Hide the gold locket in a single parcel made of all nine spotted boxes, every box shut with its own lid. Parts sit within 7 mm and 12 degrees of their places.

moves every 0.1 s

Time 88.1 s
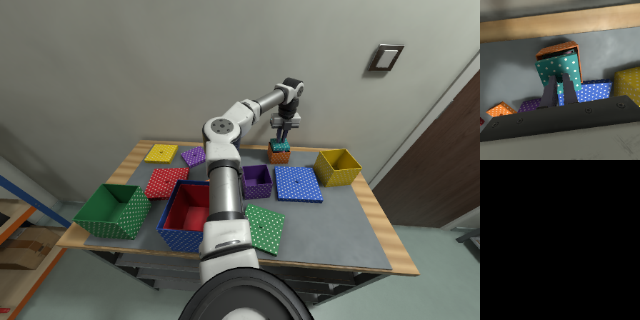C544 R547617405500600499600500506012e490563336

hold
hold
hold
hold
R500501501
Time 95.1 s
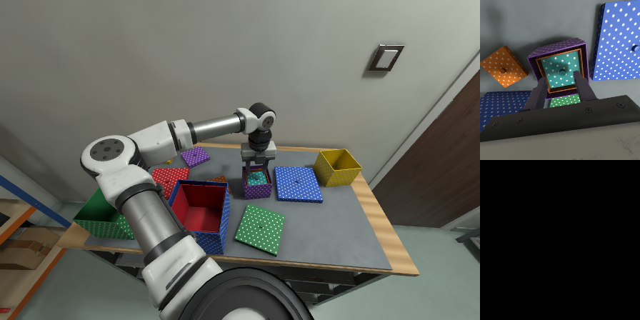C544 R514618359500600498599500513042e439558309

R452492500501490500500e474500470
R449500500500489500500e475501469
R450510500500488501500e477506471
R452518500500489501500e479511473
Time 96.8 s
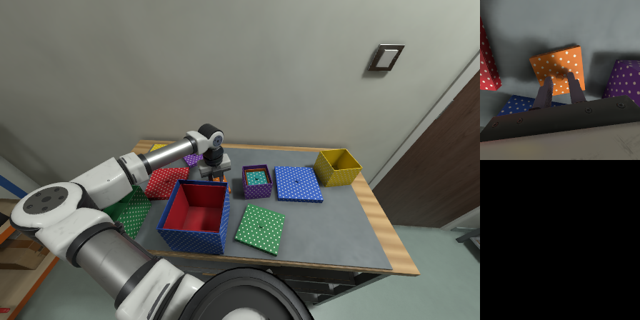C544 R477636359500600499593500537028e422569288

R500505500
hold
R500500500
hold
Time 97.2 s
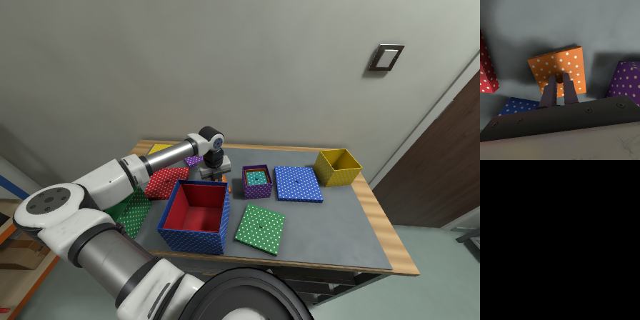C544 R477638359500600499593500537013e422569289

hold
hold
hold
R501487500
R501473500
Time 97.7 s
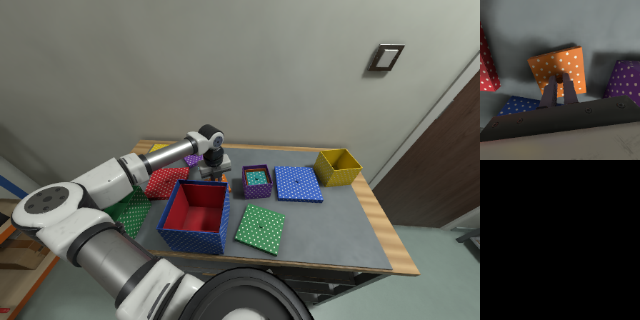C544 R478635359500600500593500537012e422569288

R503459500
R505453500
R509450500500502500500
R516454500500504500500
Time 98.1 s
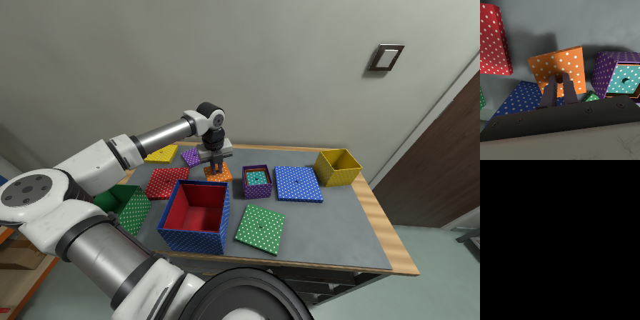C544 R481616359500600500594500535012e424559288

R531470500500507500500
R545488499500509500500
R553498499500511500500
R554500498500511500500e522501532
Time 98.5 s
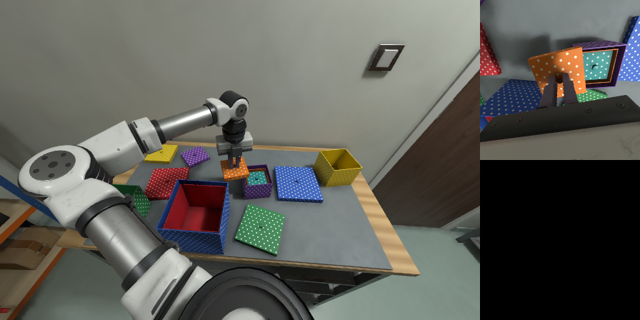C544 R499610358500600500597500522012e430554297

R551502498500511500500
R546504499500510499500
R535507499
R523508500
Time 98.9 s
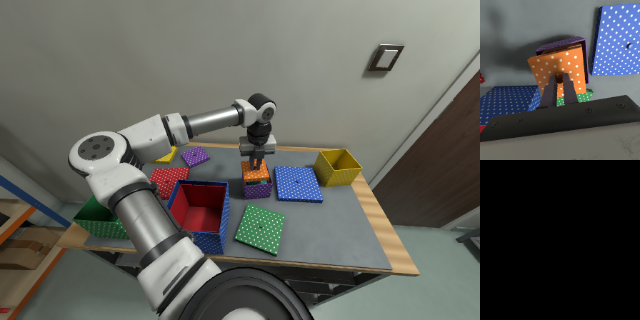C544 R516612358500600500599500512012e439555308

R511506500500500500500
hold
hold
R500500500
R500501500
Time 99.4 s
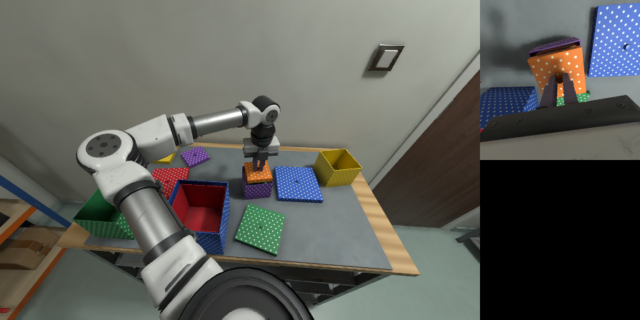C544 R518613358500600500599500512012e441556310

R500504501500501500500
R499507501
R500510501
R500513500
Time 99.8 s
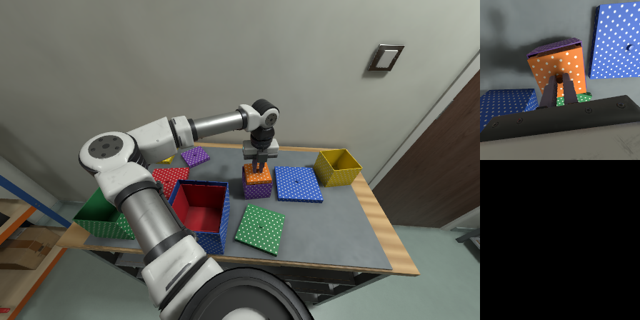C544 R517617358500600500599500511012e441557310

R500515500
R500515500
R500511500
R499508501
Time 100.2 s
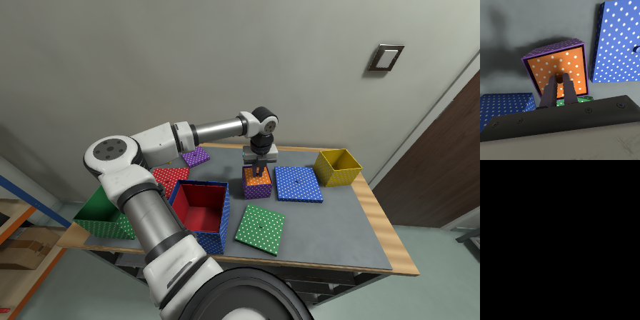C544 R517622358500600500599500511012e441559311

R499505501
R499504501500500500540
R500502500500500500540
R500500500500500500540
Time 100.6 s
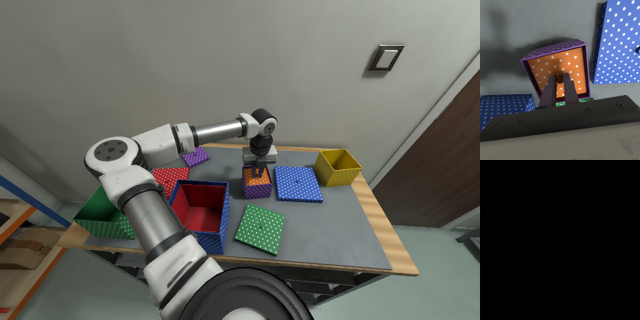C544 R517623358500600500599500511022e441560311

R500500500500500500540
R500499500501500500540
R500500500501500500538
R500500500500500500500
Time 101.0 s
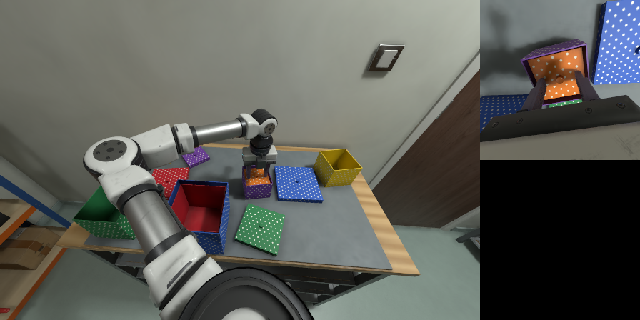C544 R517623358500600500599500511062e440560311

hold
hold
hold
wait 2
R500486500
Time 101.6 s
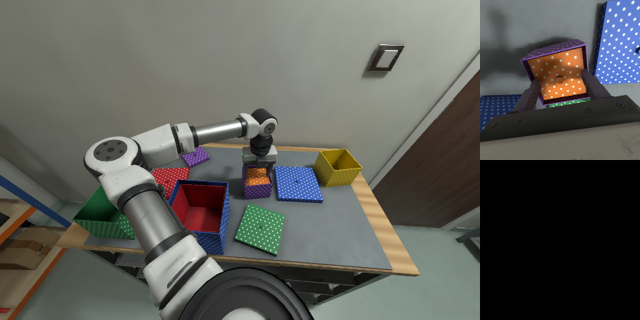C544 R517623358500600500599500511076e440560311

R503472501
R513462504
R526462505
R539468508
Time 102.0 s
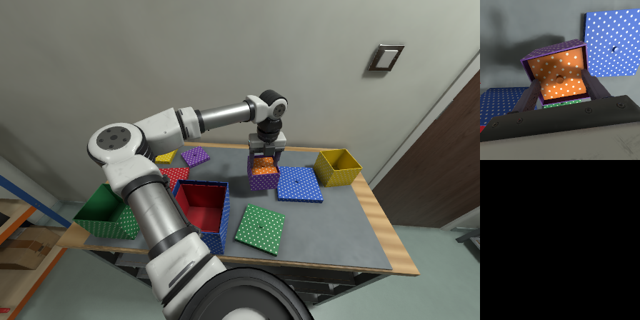C544 R524608360500600500599500511076e445554313

R546474509
R550478510
R551479510
R551480510
